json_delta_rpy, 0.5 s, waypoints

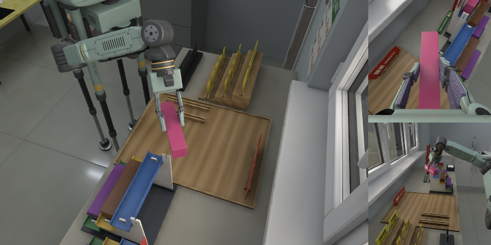R 774 -213 293, 50 -28 -82, -49 -87 0, 41. Base. Camera 1171 -540 897, -47 44 -76, 69 73 0

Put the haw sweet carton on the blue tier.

{"arm": {"position": {"x": 5.9, "y": -136.7, "z": -7.5}, "rotation": {"roll": 0.0, "pitch": -0.3, "yaw": -21.7}, "grip": 0.32}, "base": {"forward": 0.0, "left": -0.2, "turn_left": 0.0}}
